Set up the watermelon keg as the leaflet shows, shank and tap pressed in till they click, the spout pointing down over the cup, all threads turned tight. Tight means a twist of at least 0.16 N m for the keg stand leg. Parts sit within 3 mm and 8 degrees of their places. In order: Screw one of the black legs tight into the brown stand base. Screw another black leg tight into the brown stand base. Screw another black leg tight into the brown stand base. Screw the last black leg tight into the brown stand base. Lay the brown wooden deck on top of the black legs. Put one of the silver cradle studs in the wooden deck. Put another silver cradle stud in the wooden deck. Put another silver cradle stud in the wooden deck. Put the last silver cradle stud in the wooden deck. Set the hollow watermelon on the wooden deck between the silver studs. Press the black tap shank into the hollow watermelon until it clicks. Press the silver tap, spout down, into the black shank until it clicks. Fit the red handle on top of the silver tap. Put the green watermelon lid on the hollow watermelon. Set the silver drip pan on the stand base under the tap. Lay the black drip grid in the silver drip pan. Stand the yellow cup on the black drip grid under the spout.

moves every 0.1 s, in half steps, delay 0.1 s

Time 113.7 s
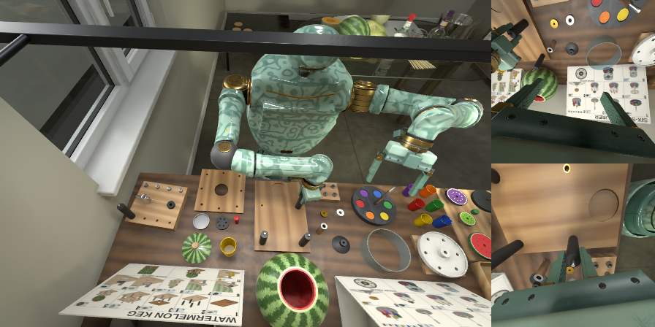C555 R557694340501600501487499599025e485638351 L608645327481587454592500461110e679622384

hold
hold
R501498502500498500519
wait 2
R498500501
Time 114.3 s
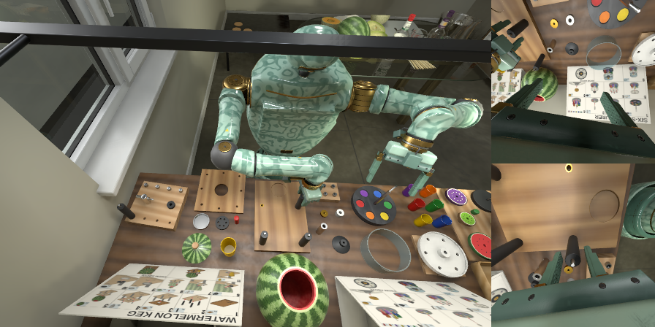C555 R557694341501600501486499599044e485638351 L608645327481587454592500461110e679622384

R498496501
R498480501
R496460502
R482440499500504500500
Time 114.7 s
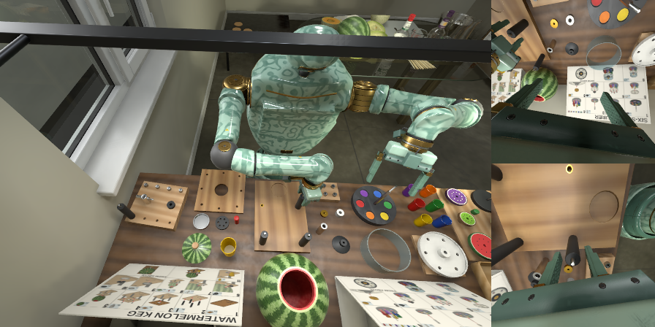C555 R557691340501600501486500599044e484635351 L608646327481587454592500461110e679622384

R463432497500508500500
R434450495500516500500
R409474494500522500500
R398484494500524500500
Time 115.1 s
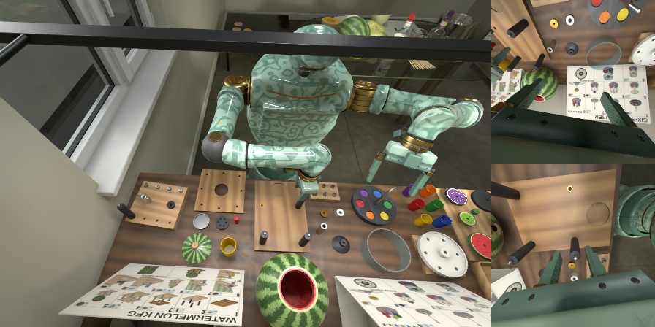C555 R549680340501600500493500600044e476629352 L608645327480587454592500461110e679622384

R396484495501524502500
R398484494503524501500
R398486494502524499500
R397488492500524500500
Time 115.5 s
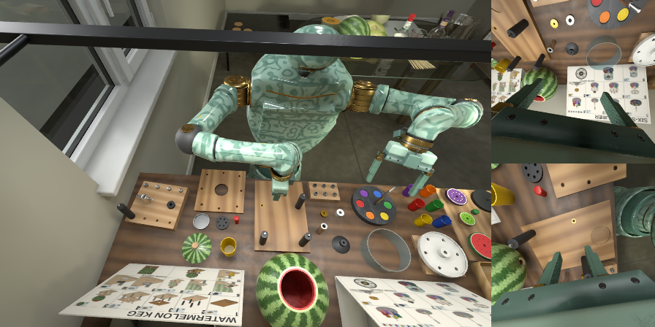C555 R523676338502600500513500599044e451628362 L608646327480587454592500461110e679622384

R397488492501524502500
R397490492501524502500
R396494493501524502500
R396496493501524502500
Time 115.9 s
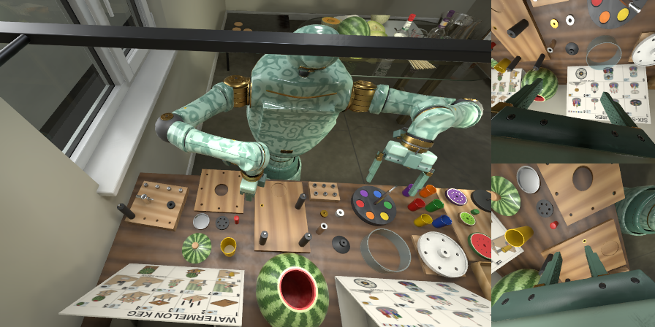C555 R501674336502600500531499595044e436628375 L608646327480587454592500461110e679622384

R397498492501524502500
R396498491501524502500
R395498492500524500500
R396498493500524500500
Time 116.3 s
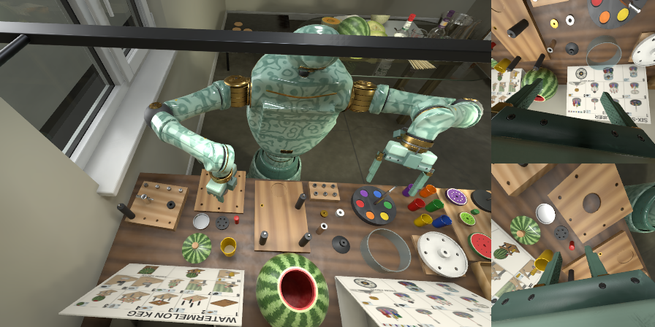C555 R478673333502600500548499588044e425629387 L608646327480587454592500461110e679622384

R396498493499524503500
R397498492499524503500
R397498492501524502500
R396500491501524502500
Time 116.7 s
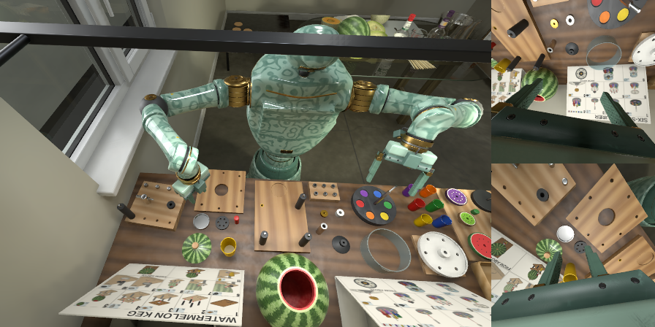C555 R455672332502600499563499578044e420630397 L608645327480587454592500461110e679622384

R395502492501524502500
R395504492501524502500
R396506491499524503500
R396508491499524503500
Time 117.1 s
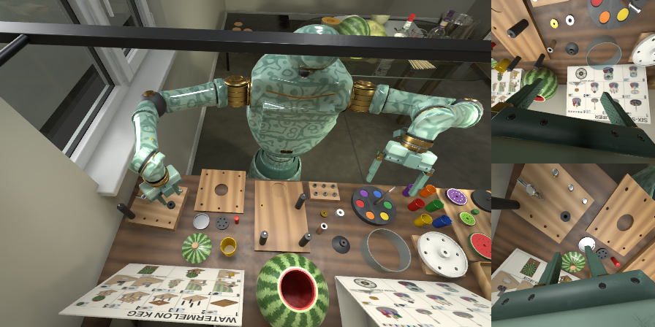C555 R431673329502600500576498565044e419631401 L608645327481587454592500461110e679622384

R396510493499524503500
R396510493499524503500
R396510491499522503500
R399510492501522502500
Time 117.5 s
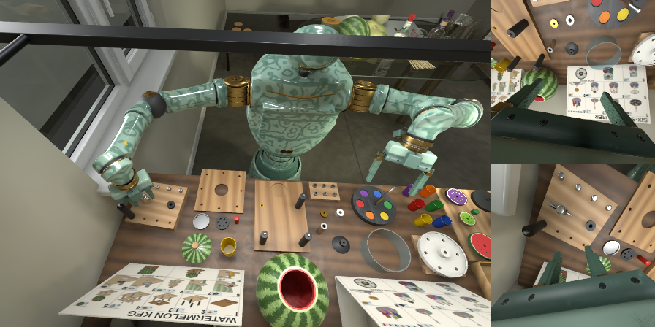C555 R409675328502600499587499550044e419631399 L608645327481587454592500461110e679622384

R406508493501522502500
R429506493499516503500
R454504495499510503500
R477500498
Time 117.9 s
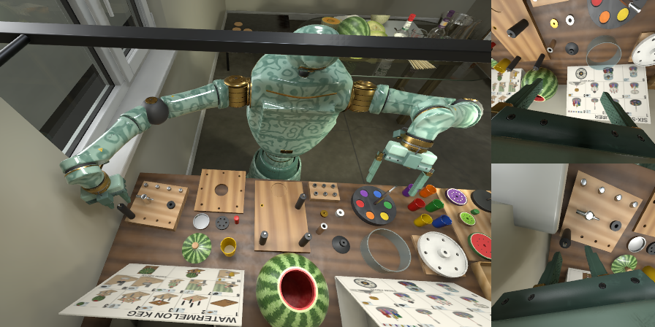C555 R391677326503600499593498537044e424631390 L608645327481587454592500461110e679622384

R493500499499502503500
hold
hold
R501514502501500502500
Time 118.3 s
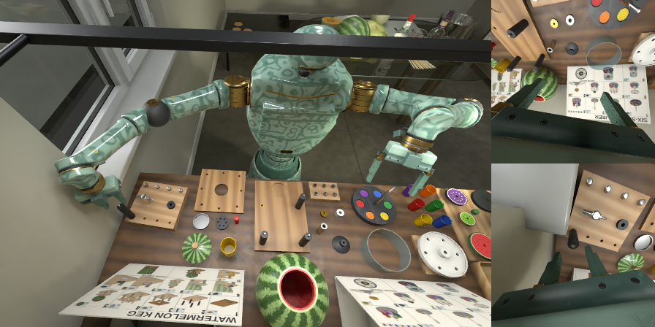C555 R389678326502600498593499536044e424631390 L608645327481587454592500461110e679622384

R501532506
R499546507
R499554507500502500500
R502548504
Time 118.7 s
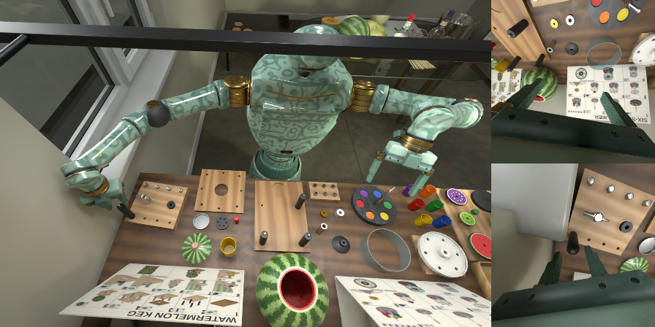C555 R389686327501600499593499536044e422635392 L608645327481587454592500461110e679622384

R501534502
R500516500
hold
hold
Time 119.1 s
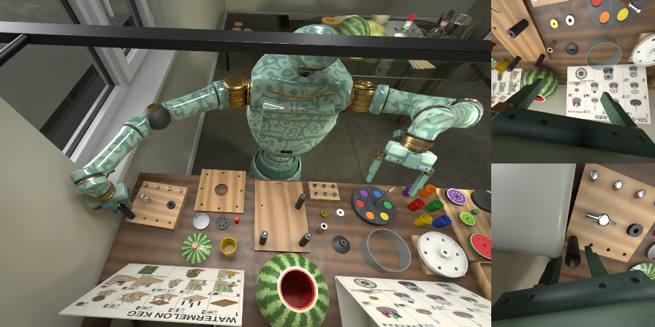C555 R389692327501600499594499535044e422637392 L608645327481587454592500461110e679622384

R501498502500500500470
hold
hold
hold
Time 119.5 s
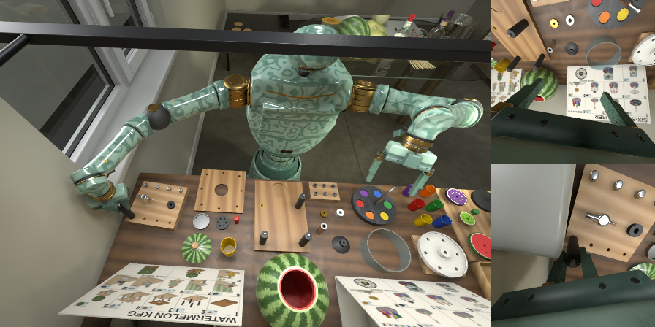C555 R389692327501600499594499535025e422637392 L608645327481587454592500461110e679622384

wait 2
R500478500
R504460500500496500500e500474500
R521458503500474500500
R540464506500452500500
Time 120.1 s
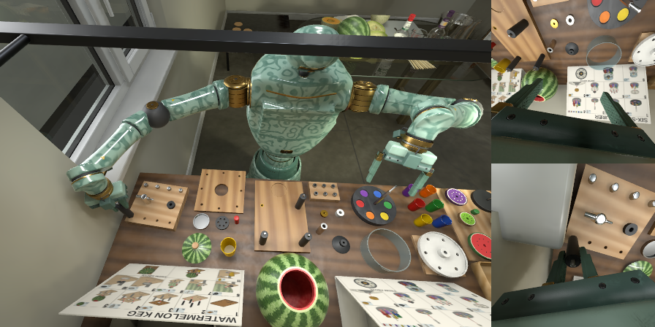C555 R391686327501600499590500543025e422633394 L608646327481587454592500461110e679622384

R550474508502442499500
R554484508502438499500
R556488507502436499500
R556488507502434499500
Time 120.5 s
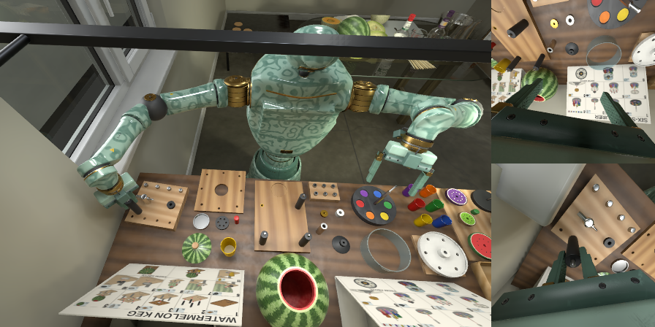C555 R402681328500600500561500579025e419632400 L608646327481587454592500461110e679622384

R556490507502434499500
R556488507501434497500
R556488507501434497500
R556488507502436499500
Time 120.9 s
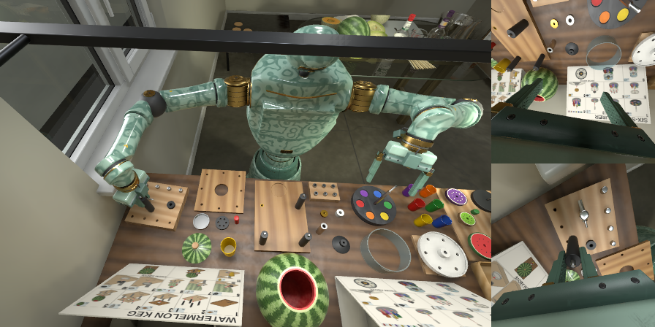C555 R415679330500600500514500599025e418631402 L608645327481587454592500461110e679622384

R554488508502436499500
R554490508502434499500
R556492507502436499500
R555494505501436497500
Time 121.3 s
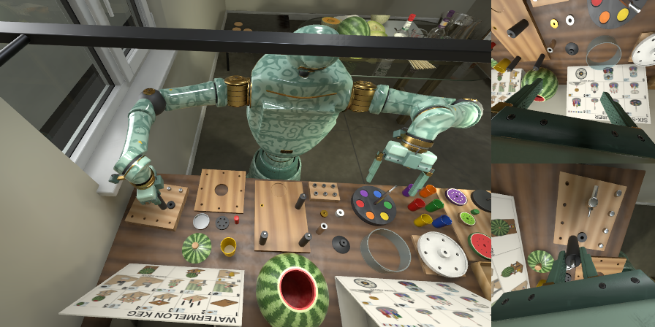C555 R427677332499600501465499593025e418630403 L608645327481587454592500461110e679622384

R555498505501436497500
R554500508502436499500
R554502508500434500500
R556502507499434498500
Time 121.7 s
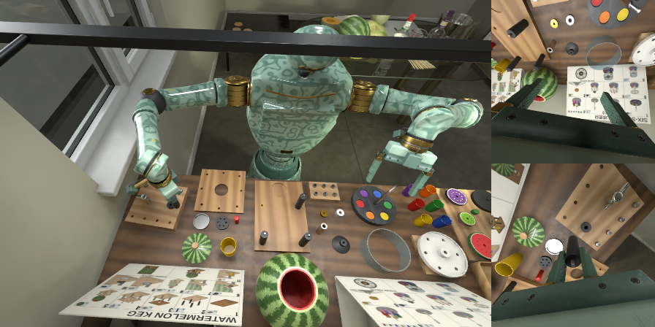C555 R439677333499600501423498564025e418629402 L608645327481587454592500461110e679622384

R556502507501436497500e504488489
R555504505502436499500
R555502505500436500500
R554502508502436499500
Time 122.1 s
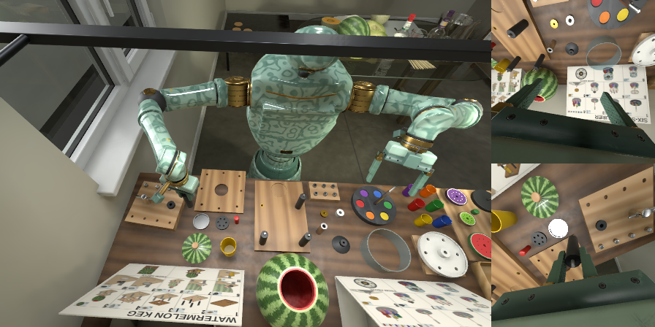C555 R452678334498600501402498519025e420627399 L608646327481587454592500461110e679623384

R554502508501436497500
R556504507499436498500
R556504507500436500500
R556502507502436499500
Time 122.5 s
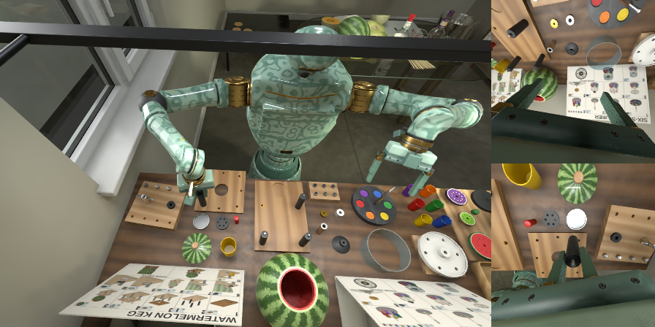C555 R464679336498600500405498469025e422626394 L608645327481587454592500461110e678623384

R556502507501436497500
R554502506501434497500
R554502506500436500500
R556502507500436500500
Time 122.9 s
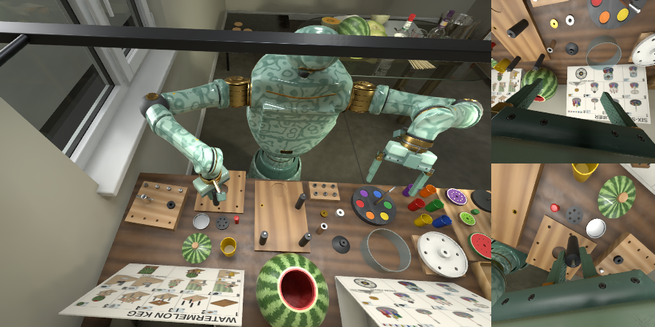C555 R477680337498600500432499427025e426624388 L608645327481587454592500461110e678623384

R556500507501436497500
R554498508501436497500e524486471
R554496506502436499500e526482470
R556496507502436499500e528484470
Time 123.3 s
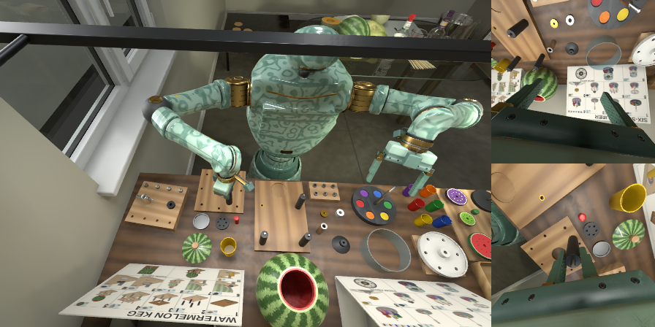C555 R489680338499600500475500403025e431621382 L608645327481587454592500461110e679622384

R556496507499436498500
R554496508499434498500
R554498508502434499500
R555496505502436499500
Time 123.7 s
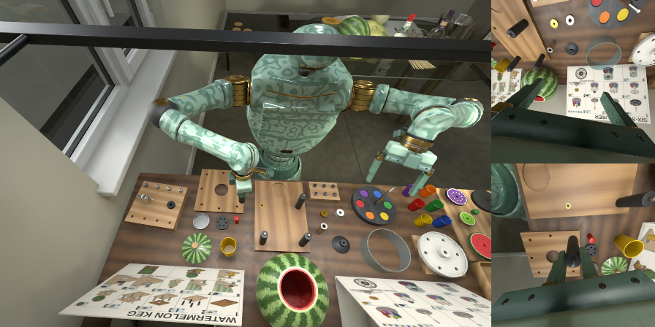C555 R502680340500600500526500403025e438619375 L608646327481587454592500461110e679622384

R555496505502436499500
R554496506502436499500
R554496506501438497500
R551496505499442498500
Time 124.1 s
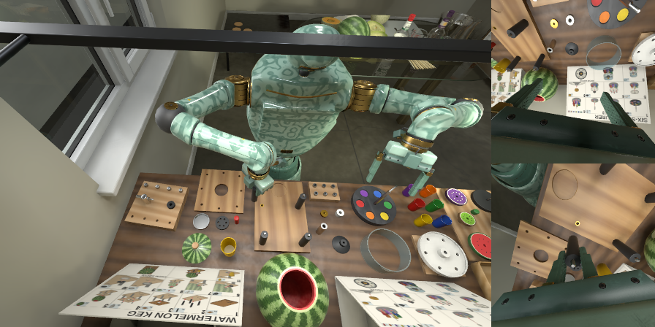C555 R514679341500600501569501427025e447616368 L608645327481587454592500461110e679622384

R537496505500456500500
R524496504500472500500
R512498503500486500500
hold
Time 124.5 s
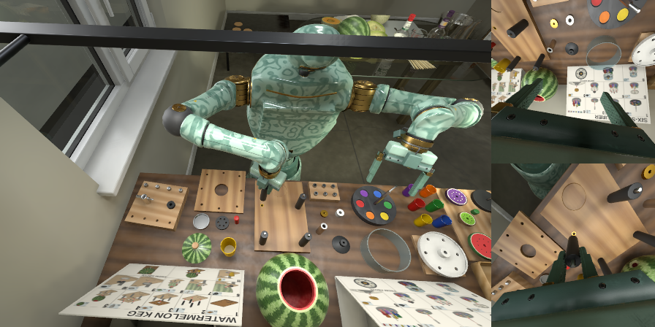C555 R520679342500600501584500446025e452615365 L608645327481587454592500461110e679622384

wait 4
R498500501
hold
R499498503
hold
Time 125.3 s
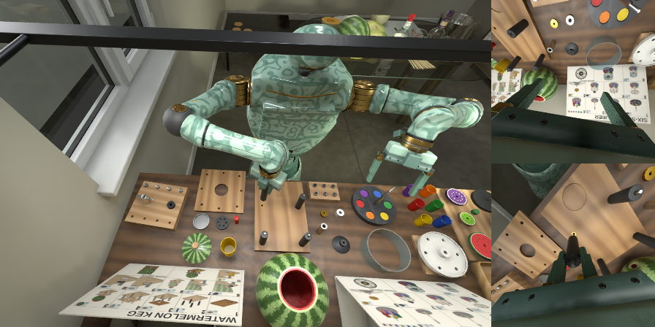C555 R520679342500600501584501446025e452615365 L608646327481587454592500461110e679622384

hold
R499514498499498498500
R499530498
R499544498499498498500
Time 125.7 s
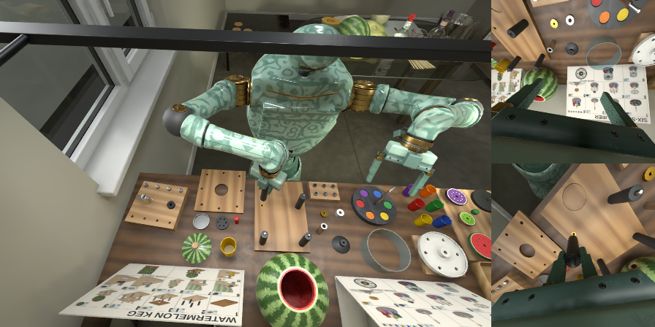C555 R520681342500600500585500447025e451617365 L608645327481587454592500461110e679622384

R499550498
R500540500
R501524502499500498500
R501514502
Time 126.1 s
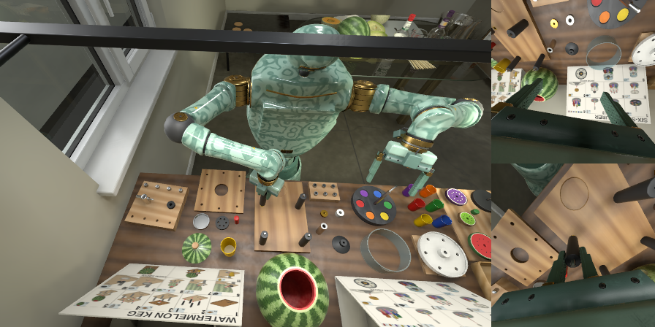C555 R520690341501600500585499447025e451621364 L608646327481587454592500461110e679622384

R501512502
R501510502
R501508502
hold
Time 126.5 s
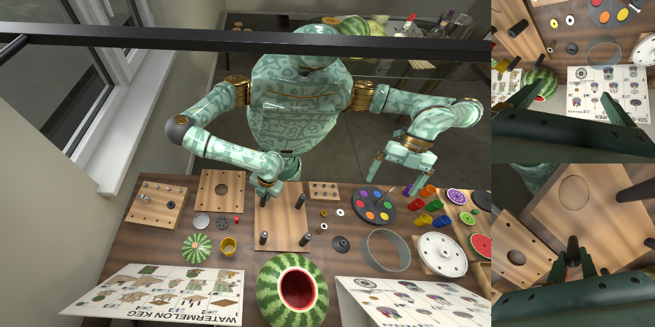C555 R520693341501600500585499447025e451624363 L608645327481587454592500461110e679622384

R501500502
hold
hold
R501500502502546499500
R501500502502592499500
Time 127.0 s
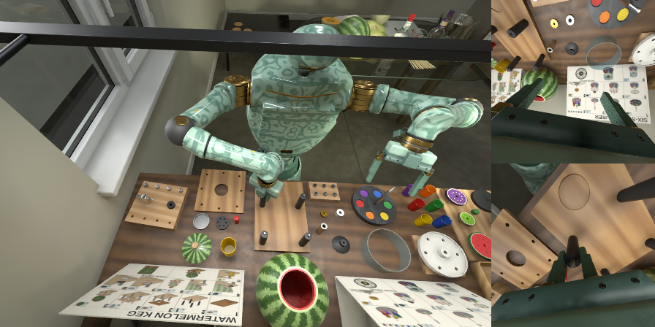C555 R520694341501600500577499436025e451624363 L608645327481587454592500461110e679622384

R501500502502608499500
R501500502502610499500
R503500501502608499500
R503500501501608497500
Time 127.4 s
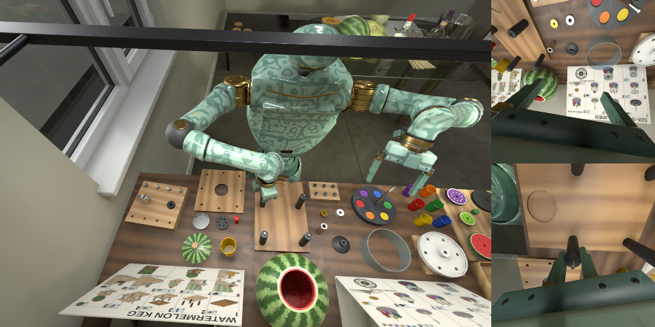C555 R520694341501600500504500400025e450629363 L608645327481587454592500461110e679622384

R503500501501608497500
R503500501502608499500
R503500501500608500500
R503500501501608497500
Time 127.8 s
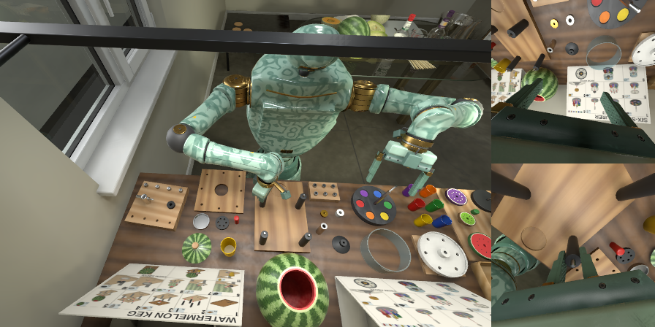C555 R520694341501600500429501430025e450633363 L608645327481587454592500461110e679622384

R502498499501608497500
R502498499499608498500
R502498499499608498500
R502498499499608498500
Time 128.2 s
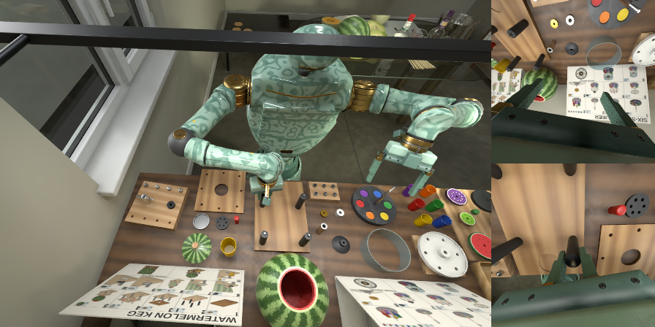C555 R520694341501600500400501506025e449639363 L608645327481587454592500461110e679622384

R502498499499608498500
R502498499499608498500
R502498499499608498500
R502498499499608498500
